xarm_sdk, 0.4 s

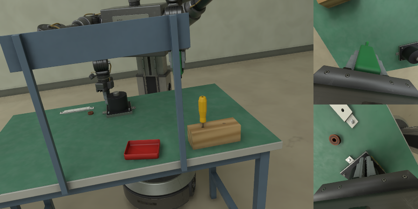R 350 -98 44, 0 0 -100, -100 0 0, 8. L 396 317 254, 0 0 -100, 0 -100 0, 42. Base. Camera 1487 617 575, -85 -33 -41, -31 94 -10
right.set_servo_cartesian([350.0, -98.2, 43.8, 179.9, -0.1, -89.9])
right.set_gripper_position(58)
left.set_servo_cartesian([396.1, 316.5, 254.3, 179.8, 0.1, 0.0])
left.set_gripper_position(323)
base.move(0.0, 0.0, 0.0)

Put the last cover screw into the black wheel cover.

right.set_servo_cartesian([349.4, -98.7, 35.2, 179.9, -0.1, -89.9])
right.set_gripper_position(0)
left.set_servo_cartesian([395.9, 316.5, 255.4, 179.8, 0.1, 0.0])
left.set_gripper_position(233)
base.move(0.1, 0.0, 0.0)
